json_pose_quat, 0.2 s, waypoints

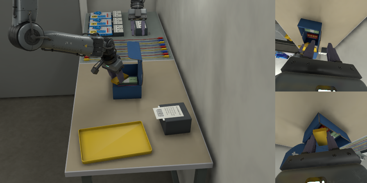R 310 -113 106, 25 26 -93, -71 70 0, 37. L 435 149 210, -3 -54 -84, 100 -4 -1, 42. Base. Camera 254 -1438 913, 9 83 -56, 99 -11 0
{"right": {"position": [0.310, -0.113, 0.106], "rotation": [0.168, -0.380, 0.907, 0.072], "gripper": 0.037}, "left": {"position": [0.435, 0.149, 0.210], "rotation": [0.194, 0.690, 0.665, -0.208], "gripper": 0.042}, "base": [0.000, 0.000, 0.000]}

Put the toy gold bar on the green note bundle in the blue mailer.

{"right": {"position": [0.313, -0.080, 0.106], "rotation": [0.175, -0.253, 0.950, 0.047], "gripper": 0.035}, "left": {"position": [0.436, 0.150, 0.210]}}
